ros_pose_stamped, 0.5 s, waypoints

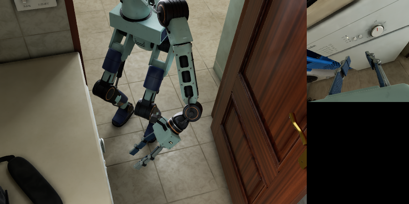R 598 341 751, 61 -45 -65, -70 -70 -16, 59. Camera 1127 650 1835, -57 -28 -77, -48 88 4
pose: {position: {x: 0.5976, y: 0.3413, z: 0.7514}, orientation: {x: 0.827, y: -0.378, z: 0.407, w: 0.089}}
gripper: {position: 0.0590}

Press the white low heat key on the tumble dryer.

pose: {position: {x: 0.5789, y: 0.3561, z: 0.7663}, orientation: {x: 0.823, y: -0.386, z: 0.408, w: 0.088}}
gripper: {position: 0.1347}
